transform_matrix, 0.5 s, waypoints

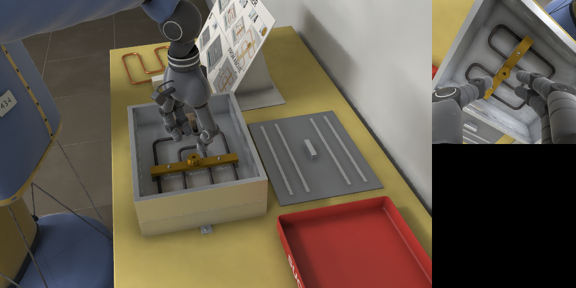R 641 -167 974, 0 0 -100, -77 64 0, 40, tips 0 -32 177, 15 31 178, -15 31 178. Camera 795 -886 1580, -11 75 -65, 99 10 -5
matrix: -0.641 -0.768 -0.002 0.641 -0.768 0.641 -0.002 -0.167 0.003 0.000 -1.000 0.974; gripper: 0.040; thumb: 0.000 -0.032 0.177; index: 0.015 0.031 0.178; middle: -0.015 0.031 0.178

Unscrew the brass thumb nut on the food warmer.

matrix: -0.757 -0.654 0.000 0.643 -0.654 0.757 -0.006 -0.170 0.004 -0.004 -1.000 0.923
